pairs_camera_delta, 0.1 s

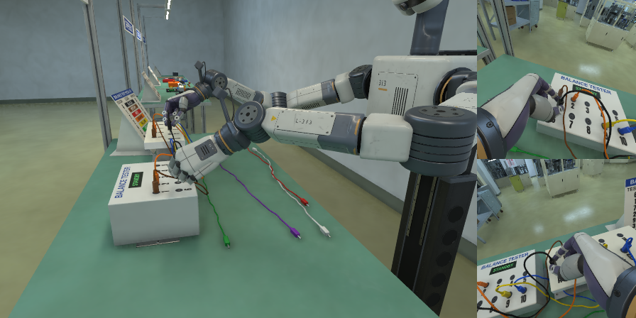R -224 -120 994, -19 88 -44, -96 -8 27, 1, tips 15 35 124, 16 58 125, 7 45 63, -10 43 56, -22 42 51. L -142 29 716, -48 46 75, 73 -27 63, 1, tips 15 -35 124, 16 -58 125, 7 -45 63, -10 -43 56, -22 -41 51. Camera 421, 0 -95 -33

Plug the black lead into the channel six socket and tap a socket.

R: position x=+0 y=+9 z=+3 rotation rx=+0.0 ry=+0.0 rz=+0.1 grip=-1 thumb thumb_x=+1 thumb_y=+7 thumb_z=-2 index index_x=+1 index_y=-6 index_z=-2 middle middle_x=+0 middle_y=-1 middle_z=+1 ring ring_x=+0 ring_y=+0 ring_z=+1 little little_x=+1 little_y=-1 little_z=+1 | L: position x=+0 y=+9 z=+3 rotation rx=+0.0 ry=+0.0 rz=-0.1 grip=-1 thumb thumb_x=+1 thumb_y=-7 thumb_z=-2 index index_x=+1 index_y=+7 index_z=-2 middle middle_x=+0 middle_y=+0 middle_z=+0 ring ring_x=+0 ring_y=+1 ring_z=+1 little little_x=+1 little_y=+0 little_z=+0
